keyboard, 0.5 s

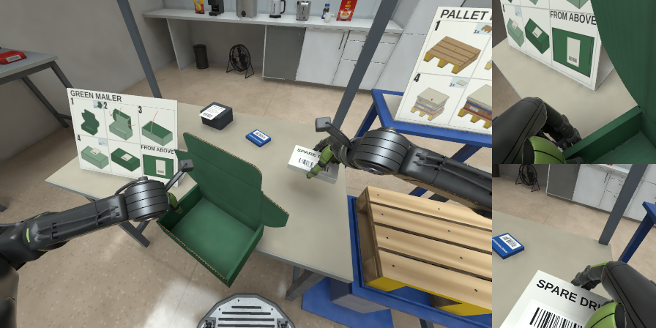R 201 384 368, -32 93 21, 44 -5 90, 85, tips 15 -3 125, 24 96 125, 6 97 126, -11 43 56, -22 42 51. L -207 491 278, 24 97 10, 77 -13 -62, 5, tips 15 -37 124, 20 -57 125, 4 -57 125, -13 -56 122, -27 -54 109. Base. Head 1 47. Camera 550, 0 73 68, 100 0 0

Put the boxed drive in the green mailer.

R> d104 s36 e4 x15 L> d47 r1 w26 q5 x5
